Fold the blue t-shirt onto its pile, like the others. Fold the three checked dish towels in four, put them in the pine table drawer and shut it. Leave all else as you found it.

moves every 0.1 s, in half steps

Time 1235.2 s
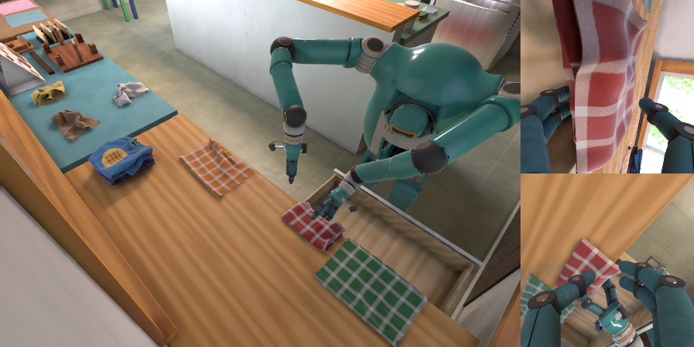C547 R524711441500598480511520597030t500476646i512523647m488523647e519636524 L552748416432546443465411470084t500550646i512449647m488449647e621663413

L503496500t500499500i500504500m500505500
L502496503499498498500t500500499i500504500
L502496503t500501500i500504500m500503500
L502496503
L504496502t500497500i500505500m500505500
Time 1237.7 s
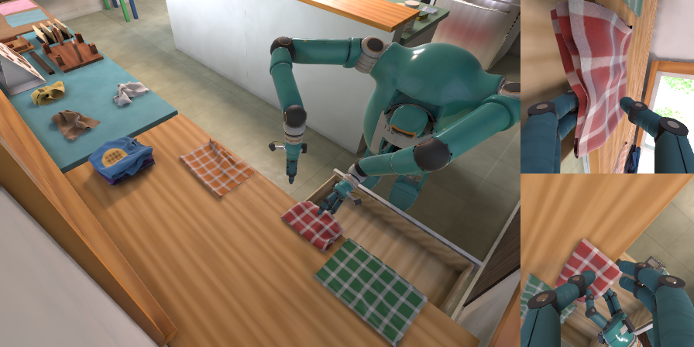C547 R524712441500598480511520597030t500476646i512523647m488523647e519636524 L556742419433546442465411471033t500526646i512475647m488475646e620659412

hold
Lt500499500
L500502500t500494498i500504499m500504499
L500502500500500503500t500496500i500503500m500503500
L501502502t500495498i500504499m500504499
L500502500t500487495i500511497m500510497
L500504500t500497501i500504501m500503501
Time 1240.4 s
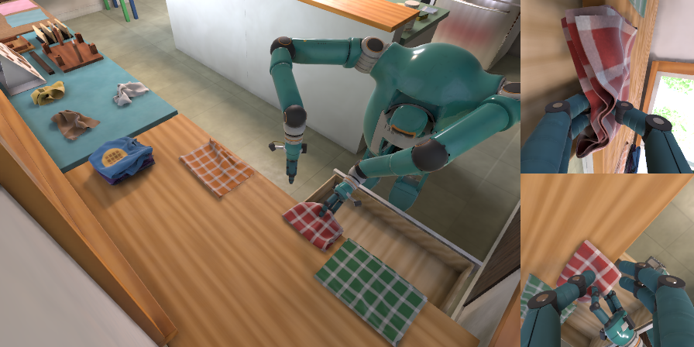C547 R524712441500598480511520597030t500476646i512523647m488523647e519636524 L556744419432545442466411471000t500506643i512493645m488493645e620660413

L509500506504500495500
L518500512507500493500
L521502512509500491500t500477486
L521504512507500490500
L521504512506498491500
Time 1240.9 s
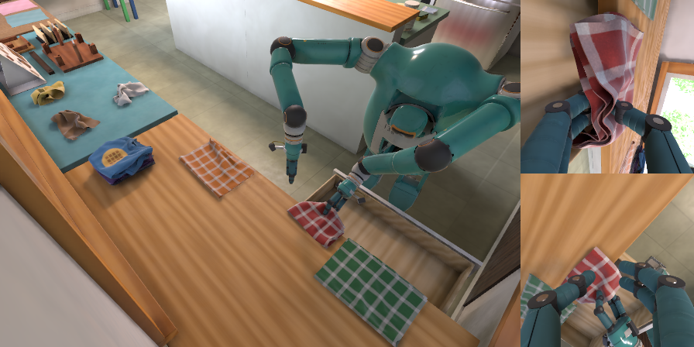C547 R524712441500598480511520597030t500476646i512523647m488523647e519636524 L561745422436553445460415466000t500506643i512493645m488493645e621658411

R500500500 L521504512507498493500
L522508514509498491500
L524510513507496490500
L524514513507496490500
L524516513509498491500e502500499
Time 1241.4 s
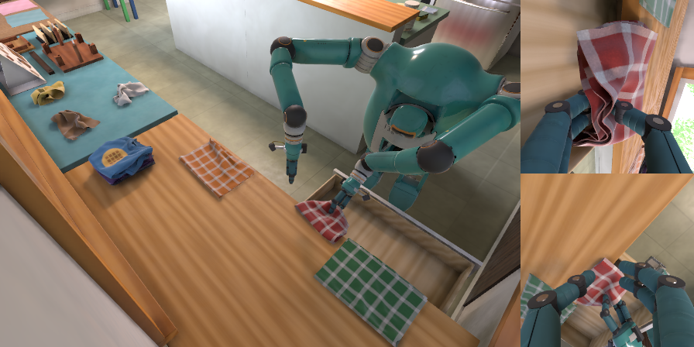C547 R524712441500598480511520597030t500476646i512523647m488523647e519636524 L568748426442562447454422458000t500506643i512493645m488493645e622658409

L523520511509498491500
L520520510509496491500
L513514508
hold
hold
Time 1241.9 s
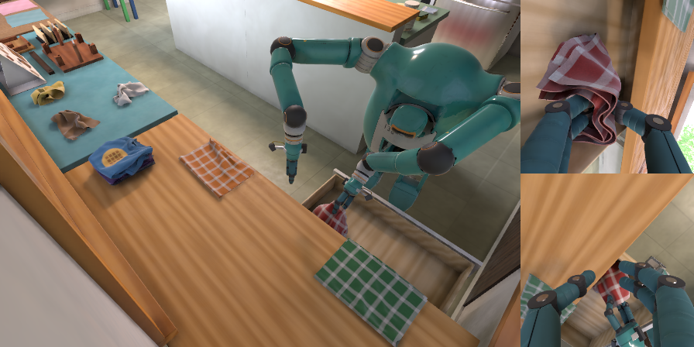C547 R524712440500598480511520597030t500476646i512523647m488523647e519636524 L571751428446567449451426454000t500506643i512493645m488493645e622659409

hold
hold
hold
L500498500
hold
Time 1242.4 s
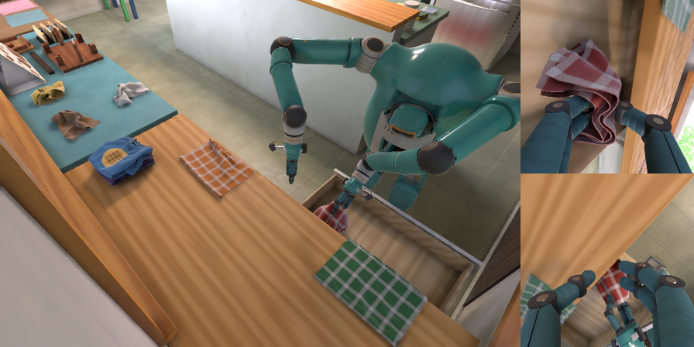C547 R524712441500598480511520597030t500476646i512523647m488523647e519636524 L571751428446567449451426454000t500506643i512493645m488493645e622659409

hold
hold
hold
hold
hold
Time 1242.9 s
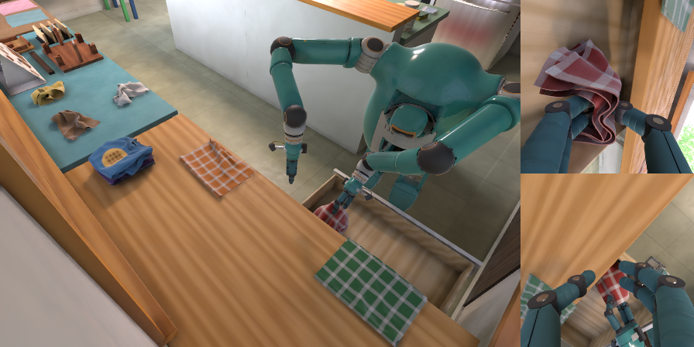C547 R524712441500598480511520597030t500476646i512523647m488523647e519636524 L571751428446567449451426454000t500506643i512493645m488493645e622659409

R506504501500506497500t500497500i500503500m500503500 L504506499495506493500
R511508502502510496500t500496500i500504500m500504500 L508510501492512489500
R517510503502510496500t500494500i500506500m500506500 L508512501490514490500
R517510503502512496500t500497500i500504500m500503500 L508512501490514490500
R517510503502512496500t500495500i500506500m500506500 L510512500489514488500
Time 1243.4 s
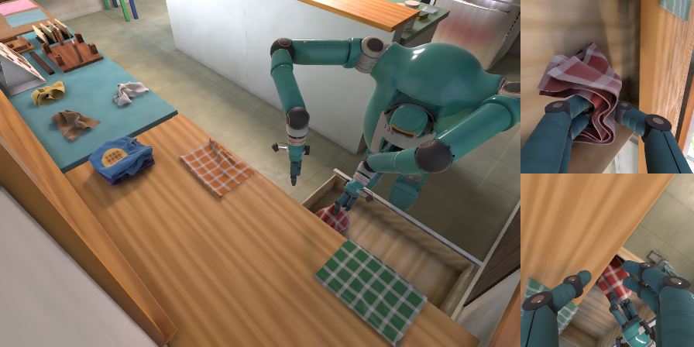C547 R528714441501598481521518596040t500471646i512528647m488528647e519637523 L573754428446568450440428466000t500506643i512493645m488493645e621659410

R517510503502510496500i500504500m500504500 L510512500491512487500
R517510503500510497500t500494500i500506500m500506500 L510512497491512487500
R517508503500512497500t500497500i500503500m500503500 L510512497489514488500
R517508503502512496500t500494500i500506500m500506500 L510512497489514488500
R517510503502510496500t500496500i500504500m500504500 L512512496492512489500e494494512
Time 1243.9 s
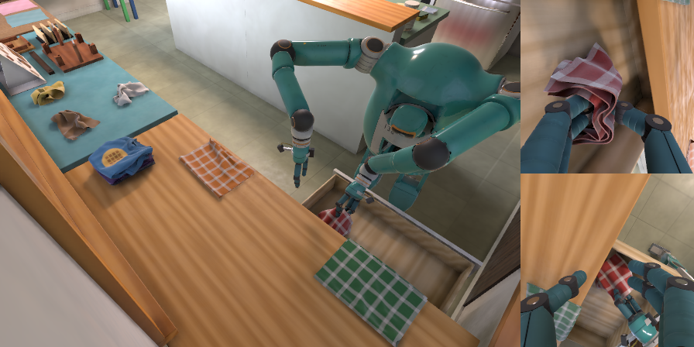C547 R533716442502598482531516594055t500464646i512535647m488535647e519638523 L576757428448569450429433481000t500505643i512493645m488493645e620658412

R520510503502510496500t500493500i500507500m500507500 L514512495494510492500
R521508502502512496500t500497500i500503500m500504500 L514512495495506493500
R521510502502514496500t500494500i500506500m500507500 L516512496498504494500
R521510502502512496500t500496500i500504500m500504500 L519512492498506494500
R524508503502512496500t500493500i500507500m500507500 L519512489498506494500
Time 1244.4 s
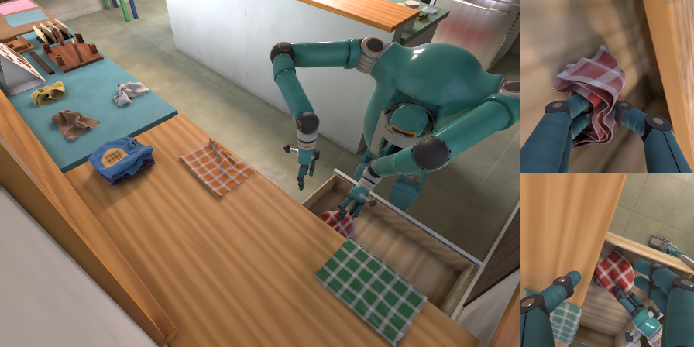C547 R538719442504599484542513590069t500456646i512542647m488543647e519640521 L581761426449571451424437488000t500505643i512493645m488493645e620658413

R524508503503512498500t500496500i500504500m500503500 L517512490498504494500
R522510504502512499500t500494500i500507500m500506500 L517512490498504494500
R524510503500512497500i500504500 L520512490498506494500
R524508503502512496500t500493500i500507500m500507500 L517510490498506494500
R523508501502514496500t500497500i500503500m500504500e500500490 L517510490499504496500
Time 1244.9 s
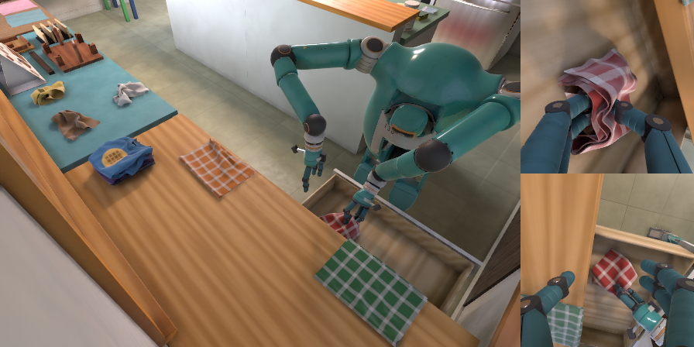C547 R545721443504599485553511584086t500448646i512551647m488551647e519641519 L585764423451573452420441492000t500505643i512493645m488493645e621659411

R521510502502514496500t500495500i500505500m500505500e500500490 L519510489500500497500
R521510502502512496500t500497500m500503500 L517508490504496499500
R521508502502512496500t500495500i500505500m500505500 L515508490506494501500e507500490
R521508502502512496500t500497500i500503500m500503500 L516508491506494501500
R521510502502512496500t500496500i500504500m500504500 L516508491506496501500
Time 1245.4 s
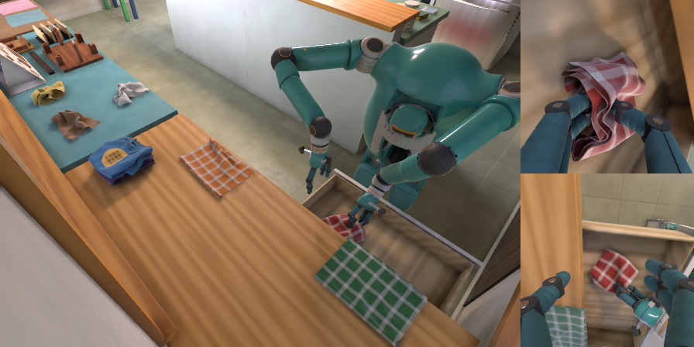C547 R551724444506599486563507577096t500443646i512556647m488556647e519642517 L590766421452575454420441487000t500505643i512493645m488493645e623660408

R523510501502512496500 L517510490506494501500
R522508499500512497500t500496500i500505500m500504500 L517508490506494501500
R520508500502512499500 L517506490506494501500
R520510500503512498500t500496500i500504500m500504500 L516508488507494503500
R520510500502512496500 L515508490
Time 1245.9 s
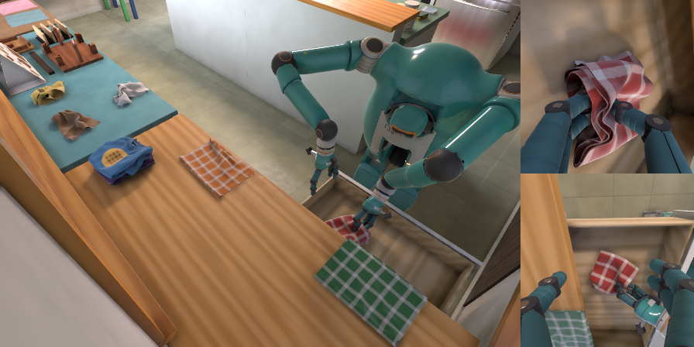C547 R556726444507599487571505571106t500438646i512561647m488561647e520645514 L594768418454576455422441480000t500505643i512493645m488493645e627661404

R512506499500508497500 L508504494503498500500
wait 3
L500500500
hold
R498498501
hold
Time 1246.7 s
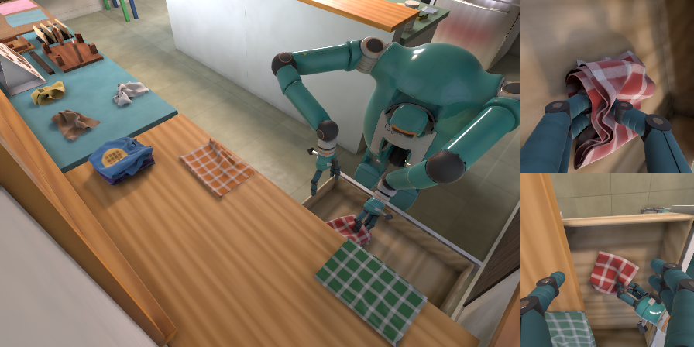C547 R557727444508599487573504568109t500436646i512562647m488562647e520645514 L595769418454577456422441479000t500505643i512493645m488493645e628662402

hold
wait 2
R500498503 L495498506
R496498505501500502500 L489496513e488498514
R493496507 L489496515
R493498507 L489498515499498498500
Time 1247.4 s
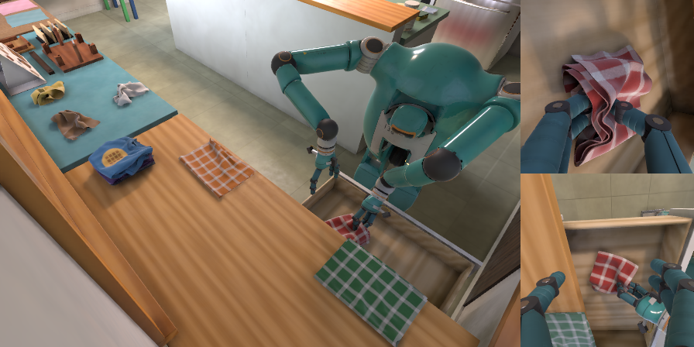C547 R556726445507599487573504568109t500436646i512562647m488562647e520645515 L593768420454577456422441479000t500505643i512493645m488493645e626661404

R495496506501500502500 L488496514
R495498506 L488496514
R495498506 L488498514
R495498506503500500500 L489500515
R495498506 L489500515
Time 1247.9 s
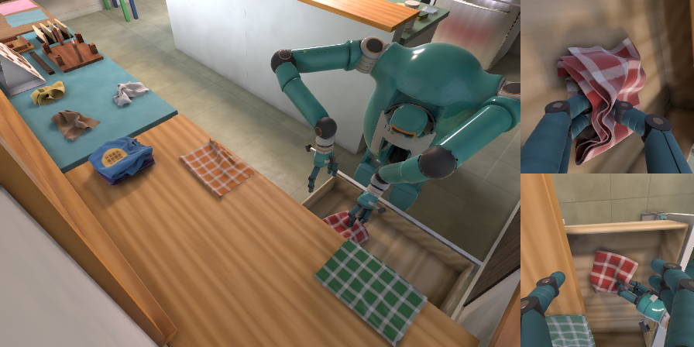C547 R555725447506599489573503568109t500436646i512562647m488562647e519644516 L590768424455577455422441478000t500505643i512493645m488493645e624662407

R493498507 L489498515498498501500
R493498507 L488500514
R493498507 L489500515503496500500
R493498507501500502500 L489500515
R495498506 L488500514503496500500e492500513
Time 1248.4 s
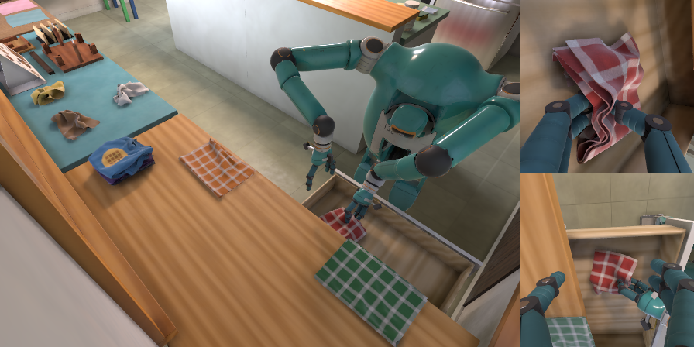C547 R553725449505599489573503568109t500436646i512562647m488562647e519643518 L587768428456577454423441476000t500505643i512493645m488493645e623663410

R495498506 L488500514503496500500
R493498507 L488500514503496500500
R493498507 L490502514503496500500
R493498507 L489502515503496500500
R493498507501500502500 L489502515503496500500
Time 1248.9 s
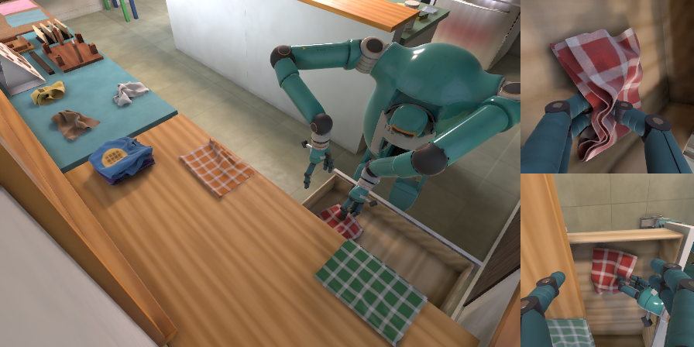C547 R551724451505599489573503568109t500436646i512562647m488562647e519642521 L584768432457578455424442471000t500505643i512493645m488493645e622664413

R493500507 L489502515504494502500
R492500506 L490502514
R493498507 L490502514501496502500
R493498507 L489502515503496500500
R495500506 L489502513503496500500
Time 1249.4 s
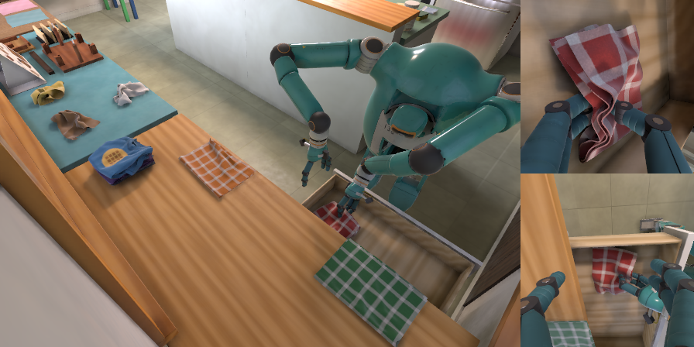C547 R549724453505599490573504568109t500436646i512562647m488562647e519642523 L581768436458579455426442466000t500505643i512493645m488493645e621666415

R497500502 L493502507
R498500501
L500500500
hold
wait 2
L498504501507494503500
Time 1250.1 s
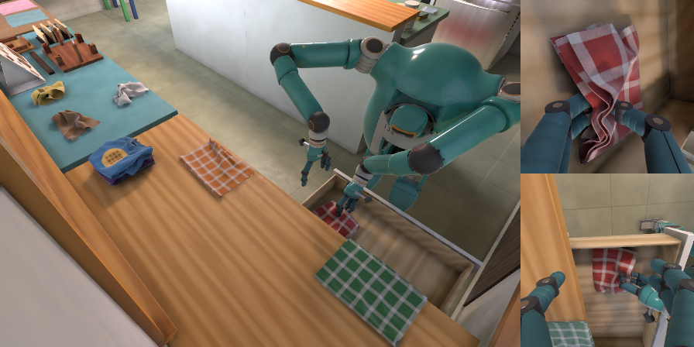C547 R549724453505599490573503568109t500436646i512562647m488562647e519642523 L580769436458579455427441466000t500505643i512493645m488493645e621667416

L498506501512490503500
L498506501512488503500
L500506503512488503500e506504491
L500508503515488504500
L497508502515488504500
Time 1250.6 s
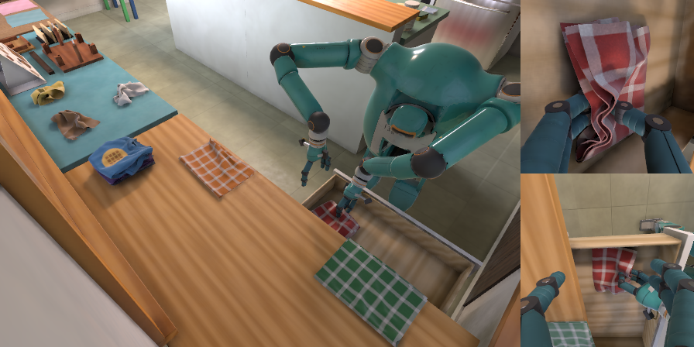C547 R549724453505599490573503568109t500436646i512562647m488562647e519642523 L580771437460582460433444451000t500505643i512493645m488493645e623669413

L498508501512488503500
L498506501512488503500
L500504503
L500502500503498500500
hold
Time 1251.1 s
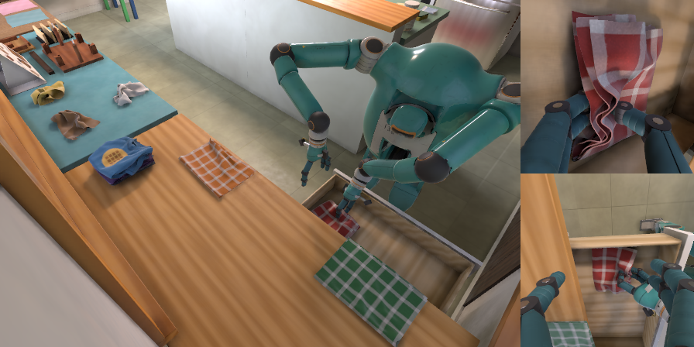C547 R549724453505599490573503568109t500436646i512562647m488562647e519642523 L580772437461585464439447442000t500505643i512493645m488493645e625670410

hold
L496500498
L495498496t500484491i500514493m500513494
L494498495t500497499i500503498m500503499
L494498495t500509502i500494501m500494501
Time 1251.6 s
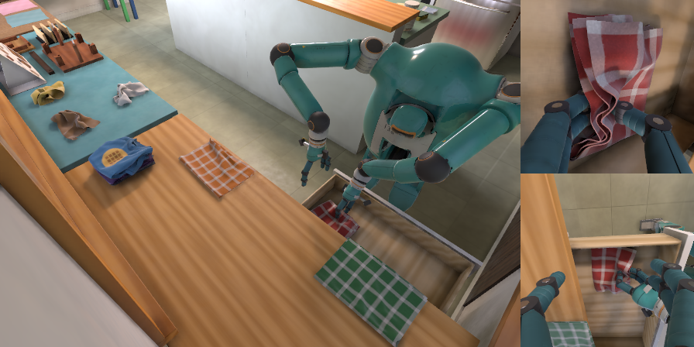C547 R549724453505599490573503568109t500436646i512562647m488562647e519642523 L579771437461585464438447442000t500506643i512492645m488493645e625670410

L495498496t500511503i500493501m500492502
L498498497t500511503i500492502m500492502
L499498498t500507501i500494501m500494501
L499498498t500504500i500495500m500496500
Lt500503500m500497500
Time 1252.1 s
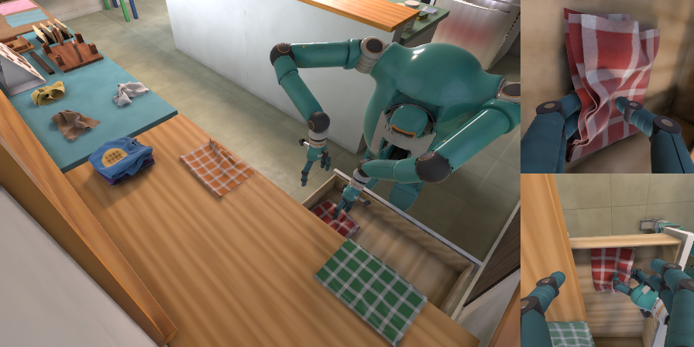C547 R549724453505599490573503568109t500436646i512562647m488562647e519642523 L578771436461585464438447442019t500519645i512483647m488483647e625669410

L500498500
hold
Lt500502500i500497500m500497500
Lt500502500
hold
L498500501
Lt500501500
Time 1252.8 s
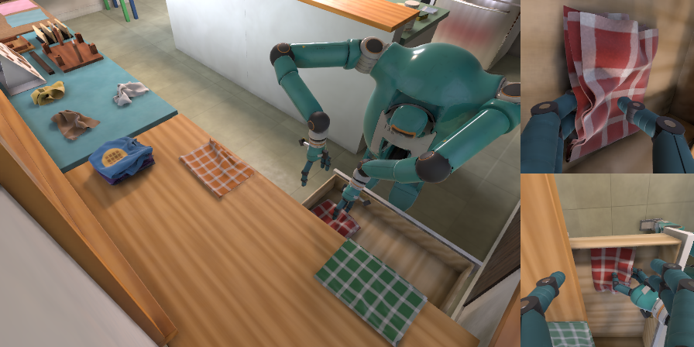C547 R549724453505599490573503568109t500436646i512562647m488562647e519642523 L578771436461585464438447442025t500522646i512479647m488479647e625669410

L501500502503500498500
L504500502504500495500t500501500i500499500m500499500
L506498505504500495500
L509498509505500494500t500501500
L511500509505500494500e499492498
